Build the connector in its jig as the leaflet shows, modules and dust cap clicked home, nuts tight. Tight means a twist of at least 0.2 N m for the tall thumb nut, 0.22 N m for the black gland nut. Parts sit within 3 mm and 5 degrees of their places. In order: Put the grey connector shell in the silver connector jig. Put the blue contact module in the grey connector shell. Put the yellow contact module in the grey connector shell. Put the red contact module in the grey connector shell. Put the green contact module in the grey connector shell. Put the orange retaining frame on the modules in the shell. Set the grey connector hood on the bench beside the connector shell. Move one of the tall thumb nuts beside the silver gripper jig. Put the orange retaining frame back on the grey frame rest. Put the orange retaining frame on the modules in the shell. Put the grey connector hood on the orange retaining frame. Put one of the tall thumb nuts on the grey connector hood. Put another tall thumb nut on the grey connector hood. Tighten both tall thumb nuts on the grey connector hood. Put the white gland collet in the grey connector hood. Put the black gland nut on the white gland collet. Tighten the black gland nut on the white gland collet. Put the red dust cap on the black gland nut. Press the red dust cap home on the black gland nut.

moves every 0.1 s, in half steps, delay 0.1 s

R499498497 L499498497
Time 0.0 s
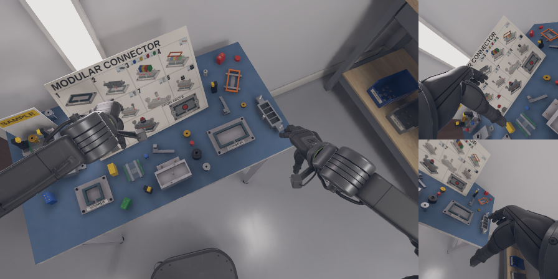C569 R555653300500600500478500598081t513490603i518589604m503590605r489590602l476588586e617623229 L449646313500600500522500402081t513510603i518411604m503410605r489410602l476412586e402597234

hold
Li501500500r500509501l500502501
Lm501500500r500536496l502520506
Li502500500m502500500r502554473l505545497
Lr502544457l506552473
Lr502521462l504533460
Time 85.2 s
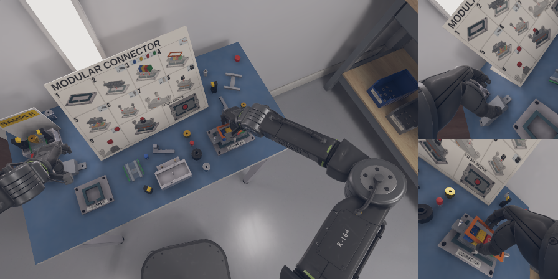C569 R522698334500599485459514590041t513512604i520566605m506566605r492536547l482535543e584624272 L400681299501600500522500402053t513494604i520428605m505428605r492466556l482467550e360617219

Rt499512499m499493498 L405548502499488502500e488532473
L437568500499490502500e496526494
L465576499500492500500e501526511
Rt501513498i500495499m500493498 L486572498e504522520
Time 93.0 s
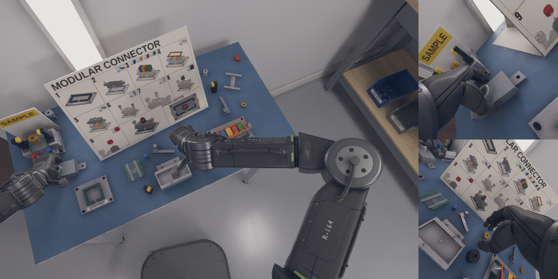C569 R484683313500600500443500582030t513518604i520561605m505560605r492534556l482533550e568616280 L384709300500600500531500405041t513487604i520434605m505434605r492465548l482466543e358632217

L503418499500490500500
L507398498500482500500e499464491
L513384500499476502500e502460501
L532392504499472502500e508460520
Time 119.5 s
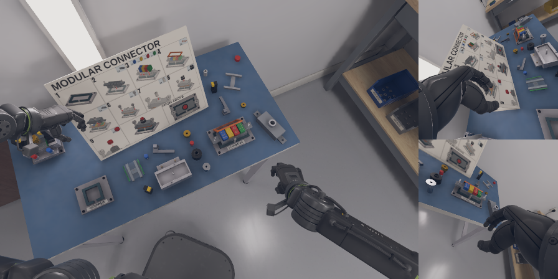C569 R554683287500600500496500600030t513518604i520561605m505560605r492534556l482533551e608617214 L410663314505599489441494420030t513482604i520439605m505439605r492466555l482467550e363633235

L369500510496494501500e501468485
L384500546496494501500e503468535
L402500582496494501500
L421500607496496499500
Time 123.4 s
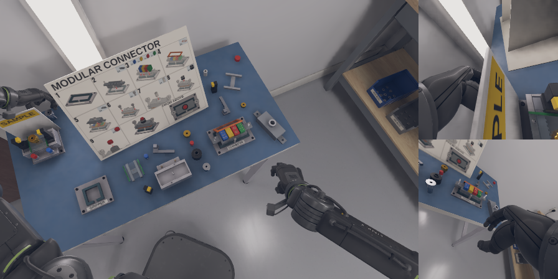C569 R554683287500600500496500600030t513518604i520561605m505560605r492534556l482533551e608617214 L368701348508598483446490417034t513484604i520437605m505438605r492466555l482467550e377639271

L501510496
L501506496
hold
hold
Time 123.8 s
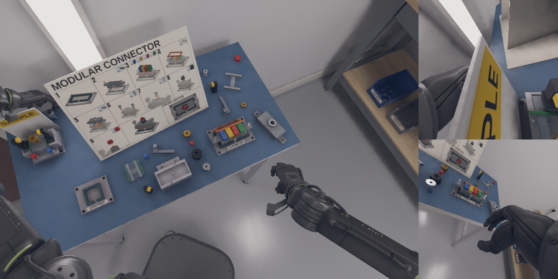C569 R554683287500600500496500600030t513518604i520561605m505560605r492534556l482533551e608617214 L368703348508598483446490417034t513484604i520437605m505438605r492466555l482467550e377640271

hold
Lt500495500i500505500m500505500
hold
Lt500495500i500506500m500505500
Lt500496500i500506500m500505500
Lt500496500i500506500m500505500
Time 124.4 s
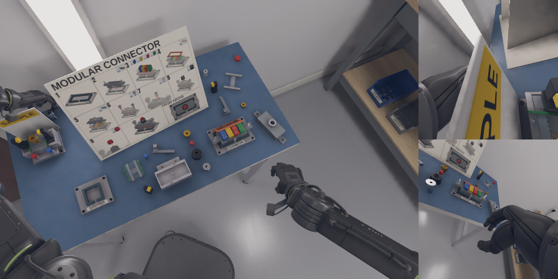C569 R554683287500600500496500600030t513518604i520561605m505560605r492534556l482533551e608617214 L368703348508598483446490417025t513479604i520442606m505442605r492466555l482467550e377640271

Lt500496500i500506500m500501500
Lt500501500i500506500m500499500
Lt500497499i500502499m500502499
Lt500491498i499504498m500506498r500500499l500500499
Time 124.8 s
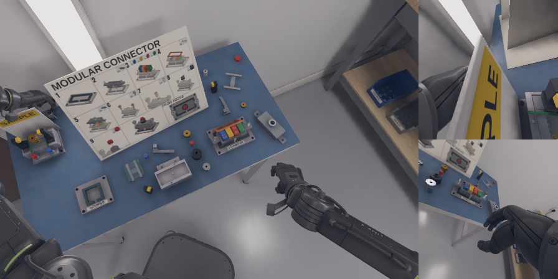C569 R554683287500600500496500600030t513518604i520561605m505560605r492534556l482533551e608617214 L368703348508598483446490417020t513478605i520448606m505444606r492466555l482467550e377640271

Lt501487497i499504498m500507498r500500497l500500498
L503498499l501500498
Ll501500498
Lr500500498l501500498
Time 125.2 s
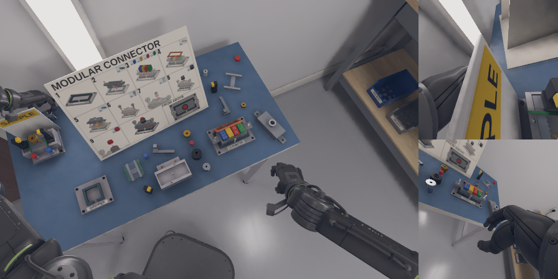C569 R554683287500600500496500600030t513518604i520561605m505560605r492534556l482533551e608617214 L368703348508598483446490417018t513477604i520449605m506445605r492466553l482467549e377640271

Li499505498r500500498
hold
Lt501488497r500500498l500500498
L501498496r500500498
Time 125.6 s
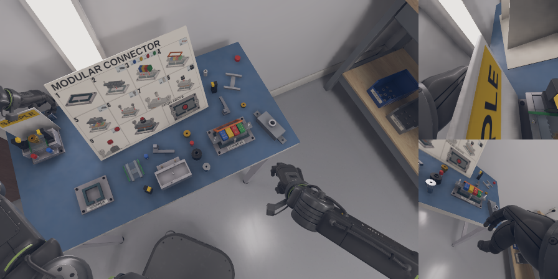C569 R554683287500600500496500600030t513518604i520561605m505560605r492534556l482533551e608617214 L368703348508598483446490417017t513477604i520449605m506445605r492467550l482467546e378640272

Lm499507498r500500498l500500498
L501496496t501487497r500499498l500500498
L501490498t501487496
L501482498i499506498m500507497l500499499
L501468496t501487496r499499499
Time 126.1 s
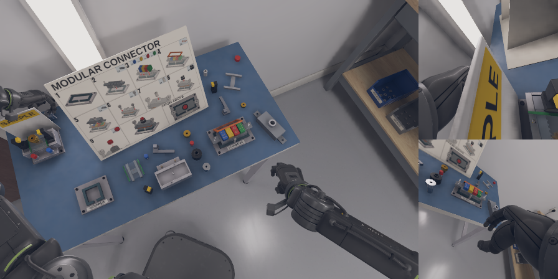C569 R554683287500600500496500600030t513518604i520561605m505560605r492534556l482533551e608617214 L368703348508598483446490417017t513476604i520449605m505445606r492466548l482467544e377640271

L501456496
L501442496m500508497l500499499
L501432496t501486496i499507498r500499499
L501418496
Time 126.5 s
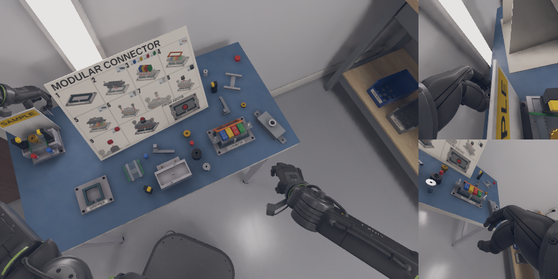C569 R554683287500600500496500600030t513518604i520561605m505560605r492534556l482533551e608617214 L368695348508598483446490417017t513476604i520449605m505445605r491465547l482465543e376638270

L503410499
L501408496
L503410497
L501416496
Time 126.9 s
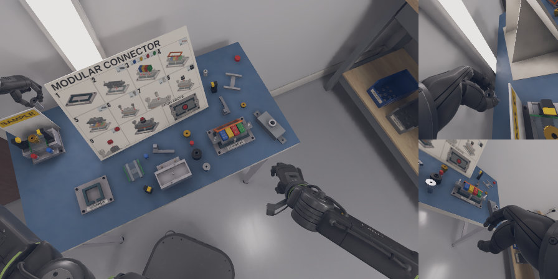C569 R554683287500600500496500600030t513518604i520561605m505560605r492534556l482533551e608617214 L368681348507598483446490417017t513476604i520449605m505445605r491464547l482465543e374634268

L501426498
L501444498
Re500500500 L501462496e503486505
L501478496
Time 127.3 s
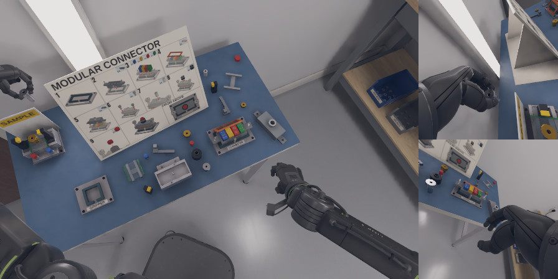C569 R554683287500600500496500600030t513518604i520561605m505560605r492534556l482533551e608617214 L368669348508598483446490417017t513476604i520449605m505445605r491464547l482465543e375631268

hold
hold
hold
hold
L504478495513498494500
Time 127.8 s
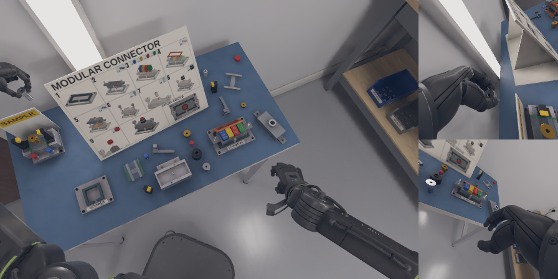C569 R554683287500600500496500600030t513518604i520561605m505560605r492534556l482533551e608617214 L368668348508598483446490417017t513476604i520449605m505445605r491464547l482465543e375630268

L508460490526496485500
L519448481534494480500
L534450473537494478500
L551462460530494480500
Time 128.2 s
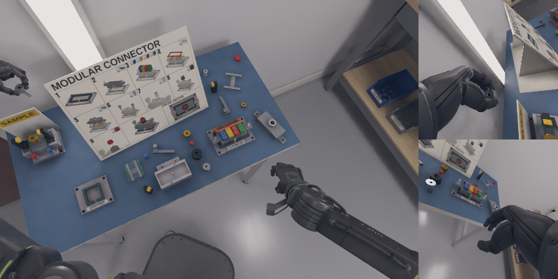C569 R553683287500600500496500600030t513518604i520561605m505560605r492534556l482533551e608617214 L370662347515599497447506415017t513476604i520449605m505445605r491464547l482465543e371630262

L563478443521496486500
L563496422
L559512403e476494393
L551530390497502501500e483496391
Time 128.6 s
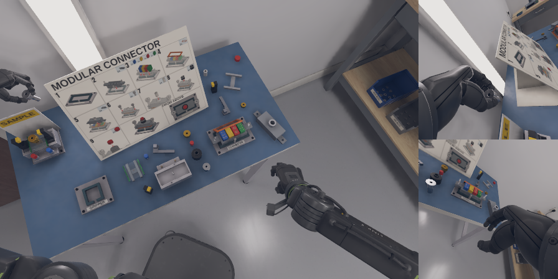C569 R554683287500600500496500600030t513518604i520561605m505560605r492534556l482533551e608617214 L380659338522597509450519415017t513476604i520449605m505445605r491464547l482465543e364628245

L545546387492502506500e490494402
L541566393484504510500t500486496i499506498m500509496r500499500e496490417
L539584401481504513500
L540596410479504514500
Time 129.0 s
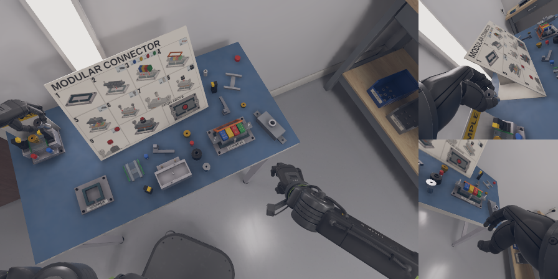C569 R554682287500600500496500600030t513518604i520561605m505560605r492534556l482533551e608617214 L387668320518598504449513415016t513476604i520449605m505445605r492464547l482465543e362627227

L542598415476504515500
L542596423478504516500
L536592434481504513500
L529584450489504509500
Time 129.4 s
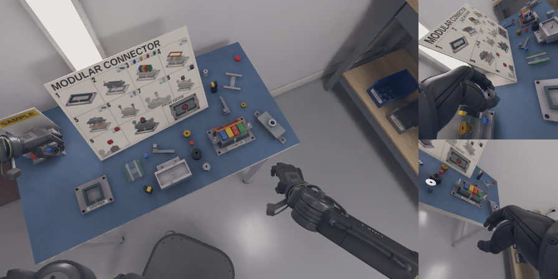C569 R554683287500600500496500600030t513518604i520561605m505560605r492534556l482533551e608617214 L394685306508599492447497415016t513476604i520449605m505445605r492464547l482465543e362623221

L519574466
L511560480
L506546489
L502530494
